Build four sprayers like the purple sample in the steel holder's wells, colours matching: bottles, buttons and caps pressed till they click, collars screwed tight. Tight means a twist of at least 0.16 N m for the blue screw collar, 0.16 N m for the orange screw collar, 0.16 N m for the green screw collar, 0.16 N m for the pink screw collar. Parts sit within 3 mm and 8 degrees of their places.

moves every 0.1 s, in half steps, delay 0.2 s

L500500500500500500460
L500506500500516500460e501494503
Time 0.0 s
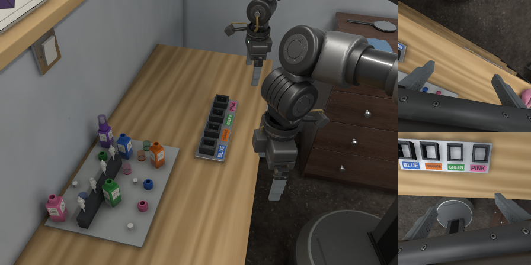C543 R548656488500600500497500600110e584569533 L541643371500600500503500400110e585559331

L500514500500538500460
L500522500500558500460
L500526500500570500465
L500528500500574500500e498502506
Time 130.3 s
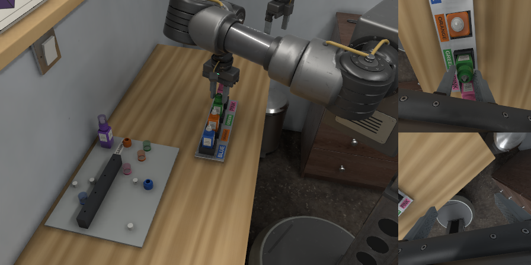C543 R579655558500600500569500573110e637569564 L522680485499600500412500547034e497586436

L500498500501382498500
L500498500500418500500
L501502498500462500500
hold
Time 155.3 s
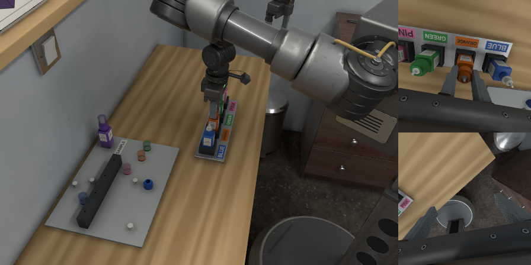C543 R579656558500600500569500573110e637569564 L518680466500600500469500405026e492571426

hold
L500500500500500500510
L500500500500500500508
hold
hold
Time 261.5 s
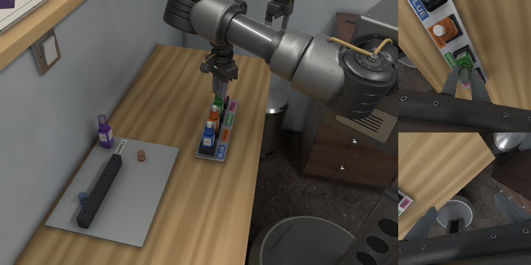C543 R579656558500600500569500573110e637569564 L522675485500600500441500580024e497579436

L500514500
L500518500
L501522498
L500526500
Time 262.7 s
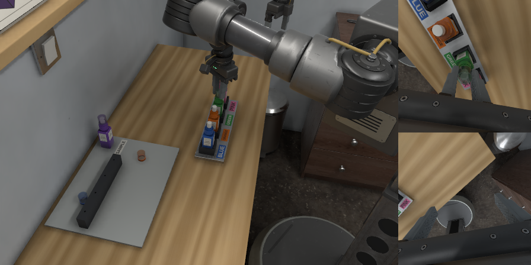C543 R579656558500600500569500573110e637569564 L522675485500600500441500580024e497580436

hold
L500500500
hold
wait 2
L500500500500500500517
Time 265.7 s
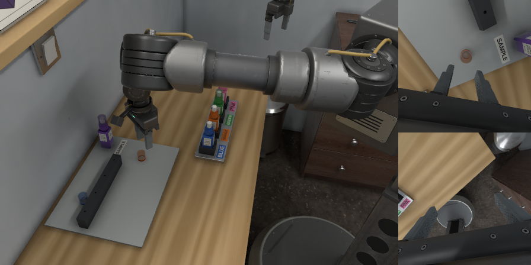C543 R579656558500600500569500573110e637569564 L462688437501600500441500580041e479586388

L496508499
hold
hold
hold
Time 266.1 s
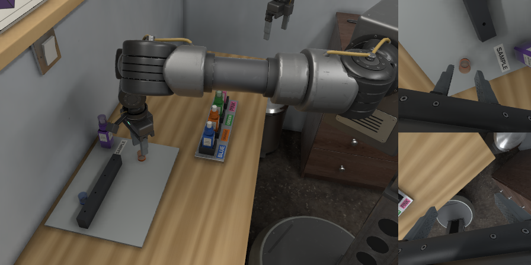C543 R579656558500600500569500573110e637569564 L461690436500600500441500580041e479587388

L500522500
L500542500
L500548500
L500538500
L500522500
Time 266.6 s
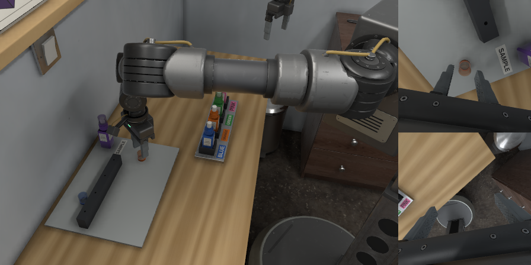C543 R579656558500600500569500573110e637569564 L461694436500600500441500580041e479590389

hold
hold
hold
hold
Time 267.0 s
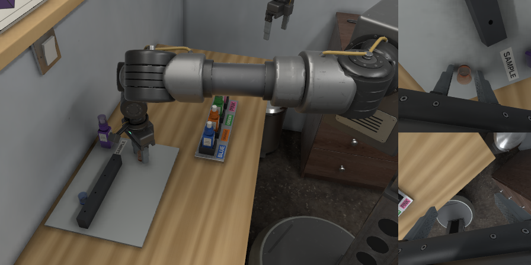C543 R579656558500600500569500573110e637569564 L461700436500600500440500580041e480594390

L500500500500500500473
hold
hold
hold
hold
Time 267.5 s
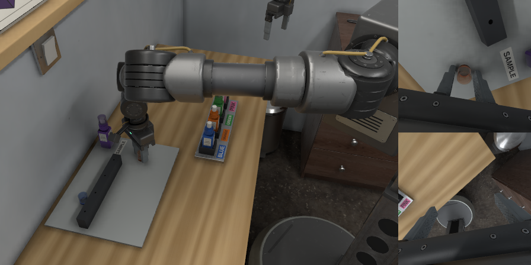C543 R579656558500600500569500573110e637569564 L461700436500600500441500580024e480594390

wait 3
L504476501
Re498500499 L509452504e499464493
L532432517
L560428528
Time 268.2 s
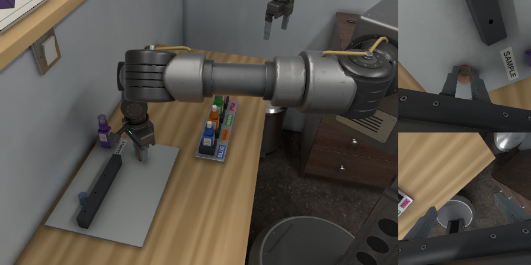C543 R579656558500600500569500573110e637569564 L461698437500600500441500580024e480593390

L584430543
L598436550
L606444553e509462542
L610448558
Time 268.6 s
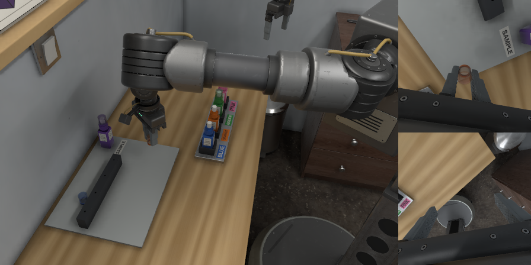C543 R579656558500600500569500573110e637569564 L471685442500600501440499580024e480584390

L610452558
L609454555
L602458552
L593466546e527474573
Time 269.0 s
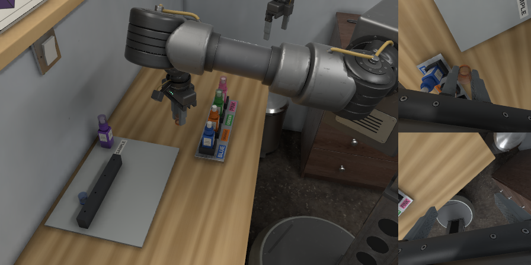C543 R579656558500600500569500572110e637569564 L495673454500600500440499580024e483576403

L579476540
L563486532
L541496521
L523506512
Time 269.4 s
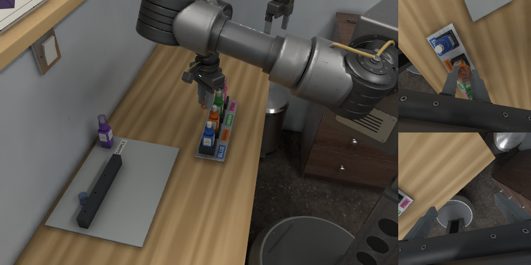C543 R579655558500600500569500573110e637569564 L512667463500600500440500580024e487572413

L510506506
hold
L500500500
hold
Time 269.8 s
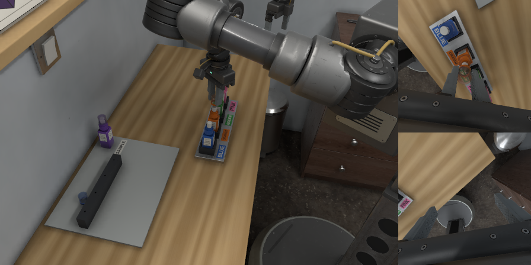C543 R579656558500600500569500573110e637569564 L518667466500600500441500580024e489572419

hold
L500514500
L500526500
L500530500
L498524499
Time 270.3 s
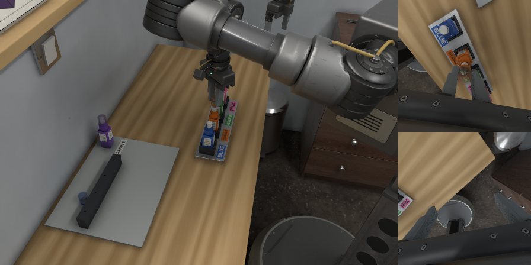C543 R579656558500600500569500573110e637569564 L518669466500600500441500580024e488574419

L501522498
L501518498
L500512500
hold
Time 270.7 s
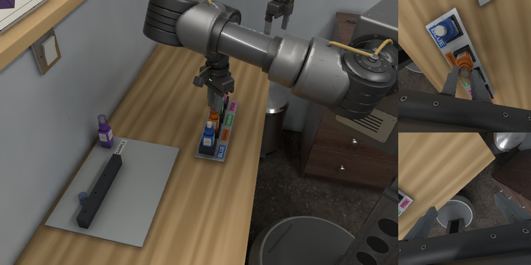C543 R579656558500600500569500573110e637569564 L518674466500600500441500580024e488577420

hold
hold
L502502501
L500506500
L500512500
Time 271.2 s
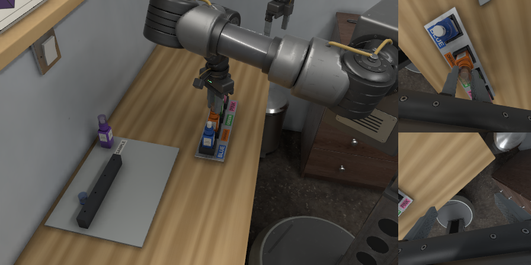C543 R579656558500600500569500573110e637569564 L518675466500600500441500580024e488578420

L500518500
L500524500
L501528498
L499530497
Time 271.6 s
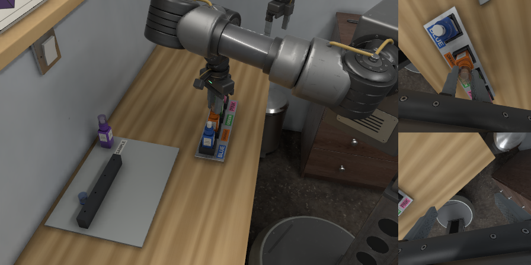C543 R580655557500600500569500573110e637569564 L518675466500600501440499580024e488579420

L500526500
L500512500
L500500500
L500496500
hold
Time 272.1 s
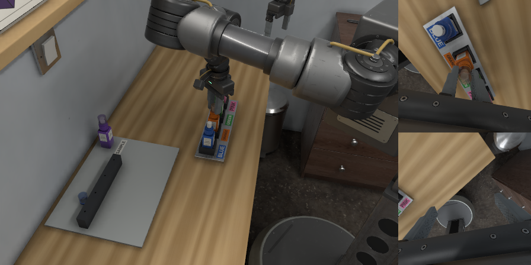C543 R579656558500600500569500573110e637569564 L518676466500600500441500580024e488579420

hold
L503498499
hold
hold
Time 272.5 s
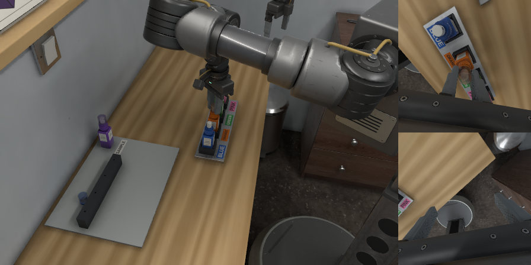C543 R579655558500600500569500572110e637569564 L518676466500600500441500580024e488579420

hold
L501498498500500500500
hold
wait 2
L502500501500500500517
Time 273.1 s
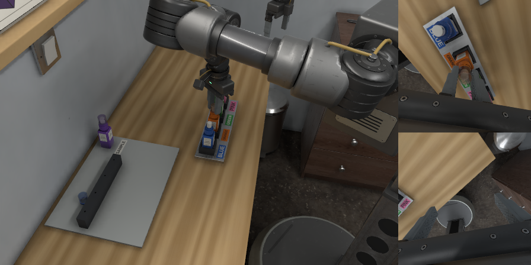C543 R579656558500600500569500573110e637569564 L518676466500600501441499580024e488579420

hold
hold
hold
hold
L499486497
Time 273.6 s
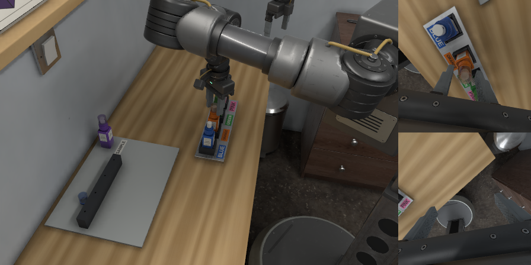C543 R579656558500600500569500573110e637569564 L518676466500600501441499580041e488579420

L499462497
L495448496498494499500
L489446491498488499500
L467460474500474500500
L443482455500460500500
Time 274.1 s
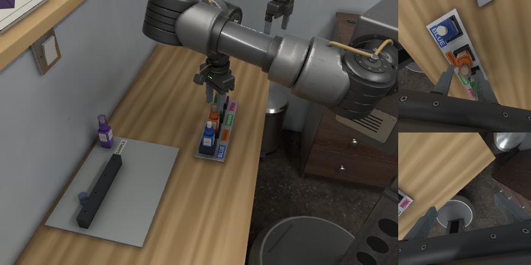C543 R579656558500600500569500573110e637569564 L517670465500600500440500580041e488575419

L420504437500446500500
L406516428500436500500e474510405
L398522422500430500500
L400524423500430500500
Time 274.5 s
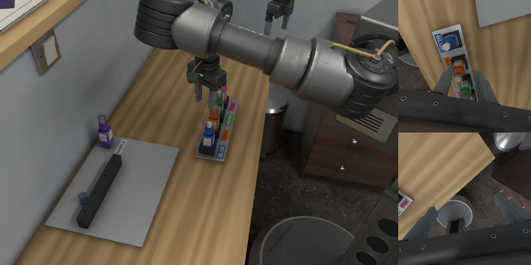C543 R579656558500600500569500572110e637569564 L507665458500600500422500562041e484573407

L400526423500430500500
L398528420500430500500
L398528422500430500500e498520426
L398528422499428502500
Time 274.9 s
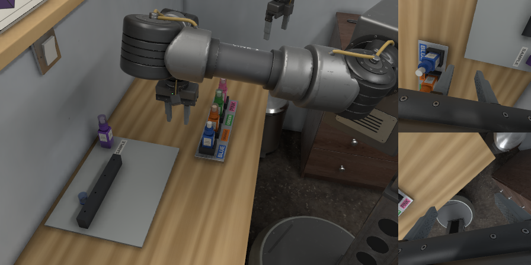C543 R579656558500600500569500573110e637569564 L487670442500600500402500518041e480578387

L400528423499430502500
L400528421500430500500
L398528422500430500500
L398528422499430502500
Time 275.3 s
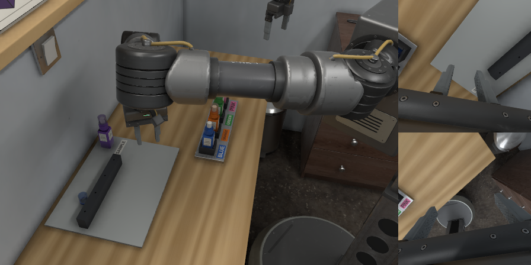C543 R579656558500600500569500573110e637569564 L466676427500600500405500469041e480582373

L401528425499432502500e501520492
L404526427499434502500e499518504
L412526434499440502500
L424526443499446502500
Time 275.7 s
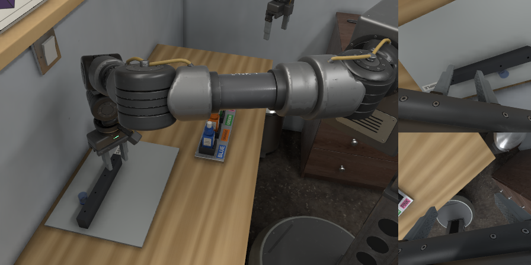C543 R579656558500600500569500573110e637569564 L443682409501600500436500424041e480588368

L440526456499456502500
L454524469499466502500
L469522481499476502500
L483518489500484500500
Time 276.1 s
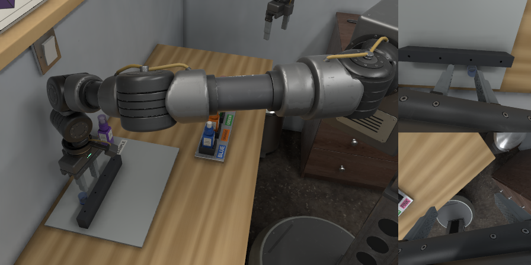C543 R579656558500600500569500573110e637569564 L429687398500600500466500406041e480594373

L493510495500492500500
L498504499
hold
hold
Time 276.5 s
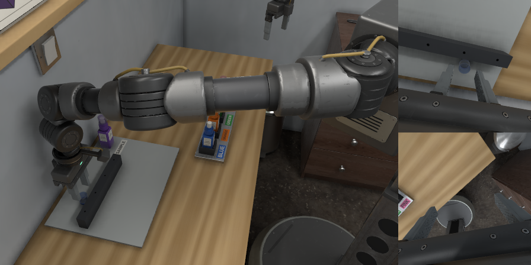C543 R579656558500600500569500573110e637569564 L426690395500600500476500403041e480597376

hold
hold
L500520500
L500542500
L500548500
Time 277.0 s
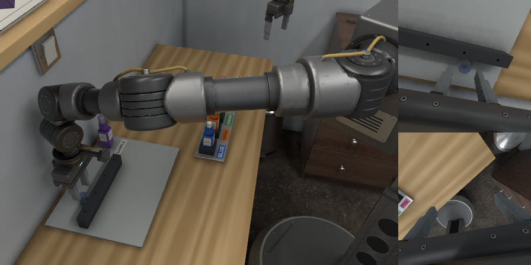C543 R579656558500600500569500573110e637569564 L426690396500600500476500403041e480597376

L500538500
L500522500
hold
hold
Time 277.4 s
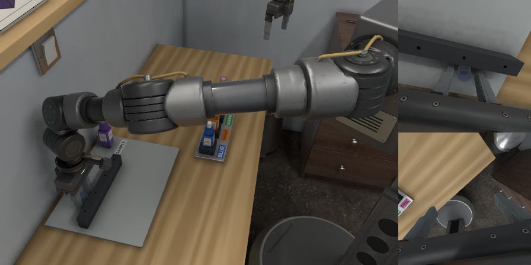C543 R579656558500600500569500573110e637569564 L426699396500600500476500403041e480604380

hold
hold
L500500500500500500473
hold
hold
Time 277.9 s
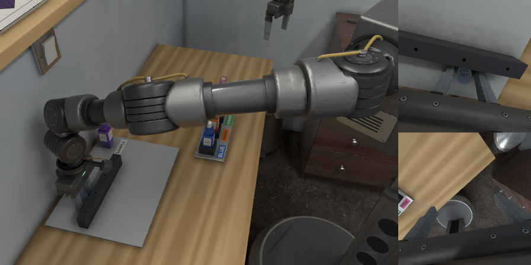C543 R579656558500600500569500573110e637569564 L426700396500600500476500403041e480604380

hold
hold
hold
hold
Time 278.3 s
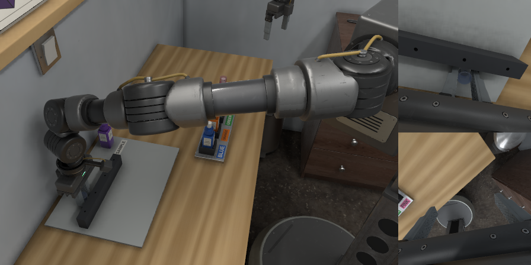C543 R579656558500600500569500573110e637569564 L426700396500600500476500403024e480604380

hold
L500478500
L500452500
L502424501502504501500
L509408504500510500500e498430462
L529406514500520500500
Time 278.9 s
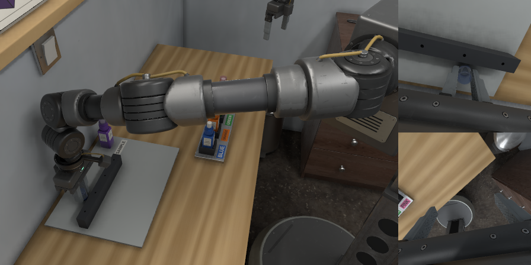C543 R579656558500600500569500573110e637569564 L426694396500600500476500403024e480601378

L552418527498530499500
L575434543500538500500
L594452555501542498500
L608468563501544498500e507476473
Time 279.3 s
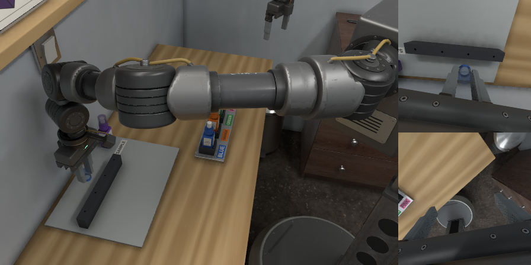C543 R579656558500600500569500573110e637569564 L435675401499600500457499410024e481585365

L611478566499546497500e504470491
L615484568501546498500e501470507
L615488568501546498500e499478519
L615488568501544498500e496484531
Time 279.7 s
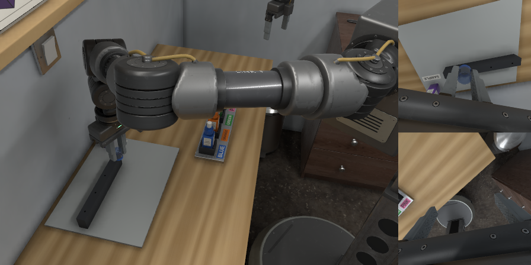C543 R579655558500600500569500573110e637569564 L453670412499600500434499425024e482581362

L616490566499544497500e494488547
L615490568501546498500e494488558
L617490569501546498500e495484567
L614488570501544498500e501468589
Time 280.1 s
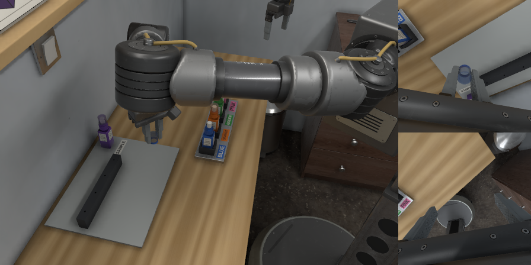C543 R579656558500600500569500573110e637569564 L476667425499600500415499448024e481577367

L609490566499542497500e504466597
L600494558499540497500e508474594
L589498551501536498500
L570502541501528498500
